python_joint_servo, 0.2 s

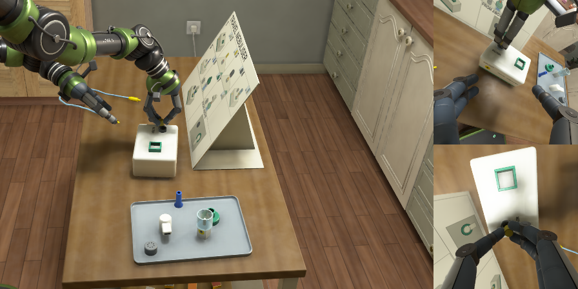R joints -21 34 38 -42 -58 -100, 648 -70 112, -1 0 -100, -76 65 1, 5, tips 0 -9 145, 12 12 146, -12 13 147. L joints -15 -5 83 75 -57 46, 506 -23 151, 56 -43 -71, -27 -90 34, 90, tips 0 54 146, 12 -53 146, -12 -53 146. Torso joints 832. Base. Camera -55 -1148 980, 52 62 -59, 79 -61 6
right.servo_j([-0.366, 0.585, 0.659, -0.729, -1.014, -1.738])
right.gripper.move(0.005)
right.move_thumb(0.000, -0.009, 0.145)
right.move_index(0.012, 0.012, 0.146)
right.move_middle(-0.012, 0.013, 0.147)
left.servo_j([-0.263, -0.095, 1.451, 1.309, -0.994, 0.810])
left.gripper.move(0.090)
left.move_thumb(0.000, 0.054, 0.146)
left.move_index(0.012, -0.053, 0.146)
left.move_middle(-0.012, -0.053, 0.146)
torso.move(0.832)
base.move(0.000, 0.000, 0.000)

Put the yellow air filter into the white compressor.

right.servo_j([-0.364, 0.590, 0.627, -0.737, -0.939, -1.771])
right.gripper.move(0.000)
right.move_thumb(0.000, -0.004, 0.143)
right.move_index(0.012, 0.009, 0.145)
right.move_middle(-0.012, 0.009, 0.145)
left.move_thumb(0.000, 0.054, 0.145)
